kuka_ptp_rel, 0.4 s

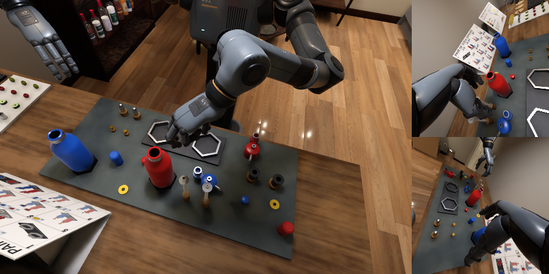R joints 33 86 -4 97 116 -87 -35, 530 -384 315, 0 0 -100, 52 86 0, 96, tips 17 -13 122, 29 106 123, 6 107 125, -18 107 121. L joints 66 43 -38 96 73 -79 9, 639 43 276, -1 -1 -100, -66 75 -1, 57, tips 17 -8 124, 27 -81 125, 6 -82 125, -13 -40 67. Torso joints 720. Base. Camera 910 147 704, -54 -13 -83, -28 96 4

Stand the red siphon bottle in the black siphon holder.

R: PTP_REL {A1 1.13, A2 -1.29, A3 -1.54, A4 -0.43, A5 -1.36, A6 0.04, A7 -0.46}
L: PTP_REL {A1 4.48, A2 -9.44, A3 -6.01, A4 -10.21, A5 -6.31, A6 3.84, A7 3.59}
L: GRIP(54.1)
L: SET_thumb({thumb_x 0.0, thumb_y -0.4, thumb_z 0.2})
L: SET_index({index_x -0.1, index_y -0.5, index_z 0.0})
L: SET_middle({middle_x 0.0, middle_y -0.6, middle_z 0.0})
L: SET_ring({ring_x -0.1, ring_y 0.0, ring_z 0.9})
